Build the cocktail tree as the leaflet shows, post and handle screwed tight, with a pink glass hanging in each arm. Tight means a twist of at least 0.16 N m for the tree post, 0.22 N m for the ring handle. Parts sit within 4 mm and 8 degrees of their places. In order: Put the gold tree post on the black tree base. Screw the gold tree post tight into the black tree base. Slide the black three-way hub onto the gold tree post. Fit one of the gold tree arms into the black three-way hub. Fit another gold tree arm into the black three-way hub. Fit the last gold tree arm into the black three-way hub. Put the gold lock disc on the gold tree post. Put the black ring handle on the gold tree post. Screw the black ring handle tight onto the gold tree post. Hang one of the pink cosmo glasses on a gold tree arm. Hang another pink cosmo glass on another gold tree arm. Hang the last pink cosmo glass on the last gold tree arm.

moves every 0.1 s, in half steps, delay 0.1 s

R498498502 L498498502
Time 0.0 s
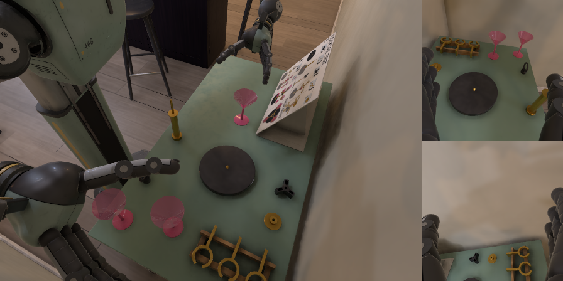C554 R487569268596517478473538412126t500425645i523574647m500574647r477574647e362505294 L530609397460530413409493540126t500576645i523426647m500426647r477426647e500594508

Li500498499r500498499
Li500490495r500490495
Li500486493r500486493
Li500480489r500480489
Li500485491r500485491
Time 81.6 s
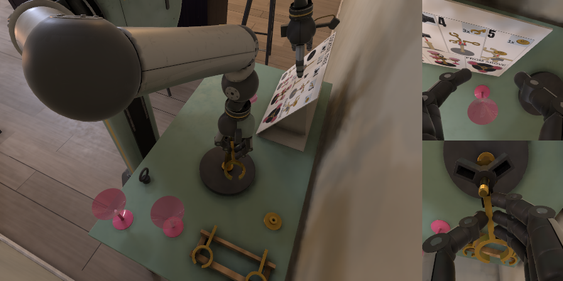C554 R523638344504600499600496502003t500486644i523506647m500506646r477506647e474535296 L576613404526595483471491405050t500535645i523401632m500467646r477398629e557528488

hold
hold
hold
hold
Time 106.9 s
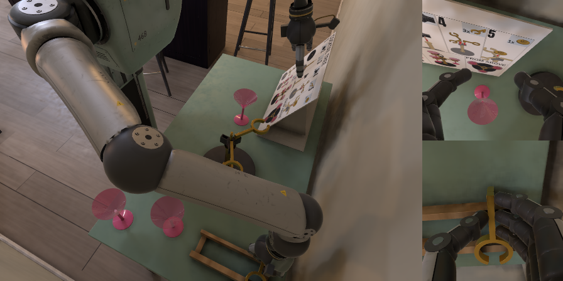C554 R544678279500600500590500457005t500486646i523510647m500509647r477509647e479573294 L576613404526595483471491405050t500535645i523401632m500467646r477398629e557528488

Rt500506498i500499500m500497499r500497499
Rt500513494i500496497m500493497r500493497
Rt500519491i500493496m500489496r500489495
R498500500t500520490i500492495r500489495
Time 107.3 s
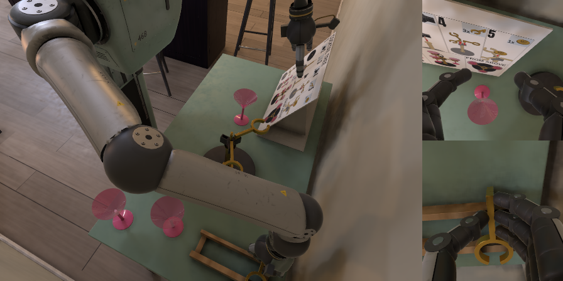C554 R544678279500600500590500457003t500488645i523509646m500508647r477508647e479574294 L576613404526595483471491405050t500535645i523401632m500467646r477398629e557528488

R496490500
R496476502m500490496
R496462508500496500500e496472498
R496454518500488500500t500518491i500491497m500489495
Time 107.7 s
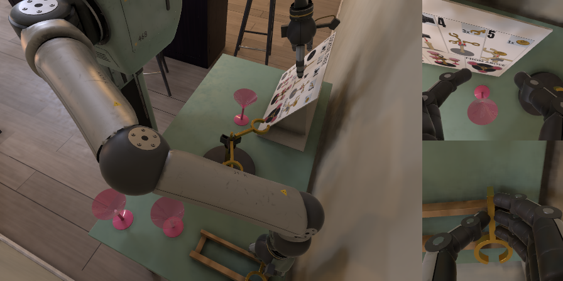C554 R544674280500600500591500458002t500488645i523510646m500508647r477508646e477570293 L576613404526595483471491405050t500535645i523401632m500467646r477398629e557528488

R494452526500478500500
R489456530500468500500
R487456530502454500500
R487458530502444502500
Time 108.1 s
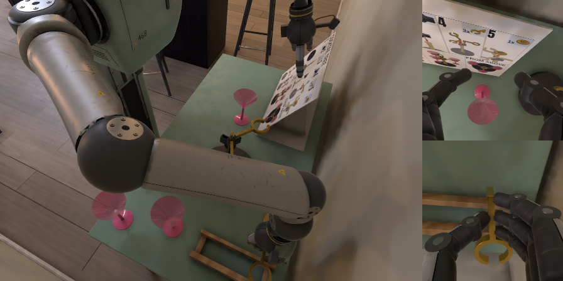C554 R543664286501600500598499481002t500488645i523509646m500508647r477508646e474563290 L576613404526595483471491405050t500535645i523401632m500467646r477398629e557528488

R485456530500438502500
R483458530500436500500e492460498
R481456530500434500500
R480456528500434500500
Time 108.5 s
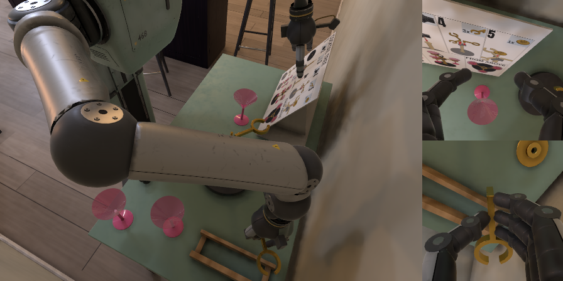C554 R540656291500600500597500523002t500488645i523509646m500508647r477508646e472556289 L576613404526595483471491405050t500535645i523401632m500467646r477398629e557528488

R480458528502432502500
R478460528502432502500
R477458530500432500500
R478460528500434500500e488462502
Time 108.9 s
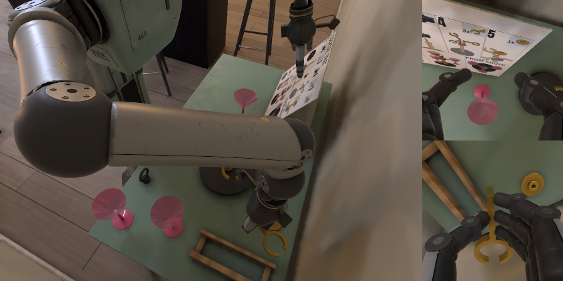C554 R536648297500600500573500569002t500488645i523509646m500508647r477508646e468549288 L576613404526595483471491405050t500535645i523401632m500467646r477398629e557528488

R477460530502434500500e490462504
R475460530502434502500e490468504
R473462530500434502500e488470504
R475464530500434500500e488470504
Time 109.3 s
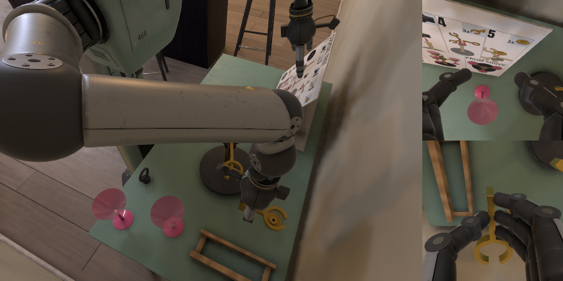C554 R530638304500600500524500597002t500488645i523509646m500508647r477508646e463539288 L576613404526595483471491405050t500535645i523401632m500467646r477398629e557528488

R475464532500434500500e488472504
R473466534500434500500e488470506
R473468534502434500500
R473468536502432500500
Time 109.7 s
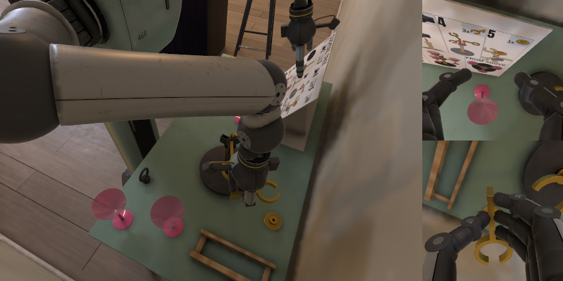C554 R525632310500600500480500598002t500488645i523509646m500508647r477508646e460534288 L576613404526595483471491405050t500535645i523401632m500467646r477398629e557528488

R473470538500432502500
R475470540500434502500
R477472540502434500500e494474510
R477474542502434500500e494474510
